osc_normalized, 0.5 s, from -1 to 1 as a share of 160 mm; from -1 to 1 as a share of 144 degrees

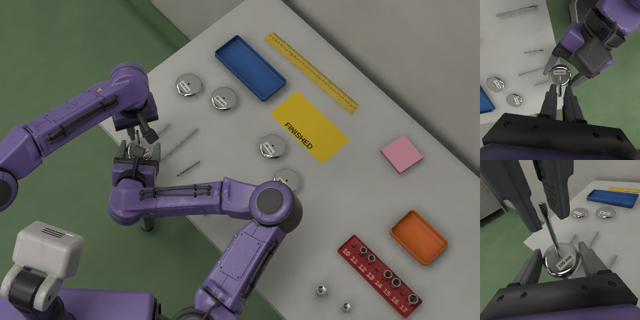R 529 -90 938, 87 -2 -50, -3 -100 0, 70. L 529 -90 1031, 0 0 -100, -36 93 0, 16. Camera -253 -291 2643, 41 -2 -91, 4 -100 4

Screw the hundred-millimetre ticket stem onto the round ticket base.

[0.000, 0.000, 0.000, 0.000, 0.000, 0.000, -0.27, -0.002, -0.001, -0.002, 0.000, 0.000, -0.241, 1.00]
